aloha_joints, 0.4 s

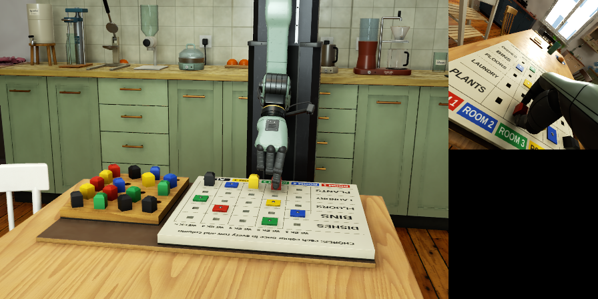R joints -8 -10 120 -3 -72 5, 502 70 57, 2 0 -100, 100 6 2, 10, tips 19 36 148, 21 75 150, 8 54 75, -14 51 68. Torso joints 648. Camera 1775 248 463, -94 -23 -25, -24 97 1
[-0.146, -0.176, 2.091, -0.057, -1.256, 0.081, 0.09, 0.019, 0.036, 0.148, 0.021, 0.075, 0.150, 0.008, 0.054, 0.075, -0.014, 0.051, 0.068, 0.648]

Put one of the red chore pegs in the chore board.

[-0.146, -0.177, 2.091, -0.057, -1.255, 0.081, 0.16, 0.019, 0.030, 0.148, 0.020, 0.081, 0.150, 0.008, 0.054, 0.076, -0.014, 0.051, 0.068, 0.648]
